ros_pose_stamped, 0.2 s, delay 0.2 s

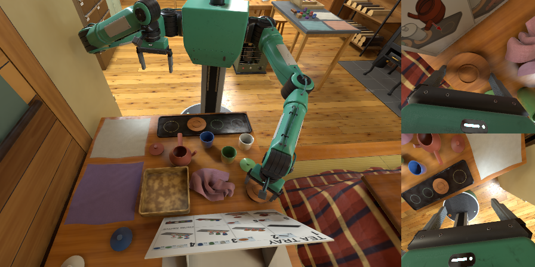R 461 -197 313, 0 0 -100, 0 -100 0, 110. L 793 297 26, 0 0 -100, -50 -87 0, 102. Base. Camera 1134 102 725, -64 -10 -76, -17 98 2
right_pose: {position: {x: 0.4607, y: -0.1969, z: 0.3135}, orientation: {x: -1.000, y: 0.000, z: 0.001, w: 0.000}}
right_gripper: {position: 0.1100}
left_pose: {position: {x: 0.7929, y: 0.2975, z: 0.0259}, orientation: {x: 0.966, y: -0.259, z: -0.002, w: 0.000}}
left_gripper: {position: 0.1025}
base: {forward: 0.0000, left: 0.0000, turn_left: 0.000}

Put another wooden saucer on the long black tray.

right_pose: {position: {x: 0.4607, y: -0.1971, z: 0.3134}, orientation: {x: -1.000, y: 0.000, z: 0.000, w: 0.000}}
left_pose: {position: {x: 0.7928, y: 0.2976, z: 0.0373}, orientation: {x: 0.966, y: -0.259, z: -0.001, w: 0.000}}
left_gripper: {position: 0.0999}
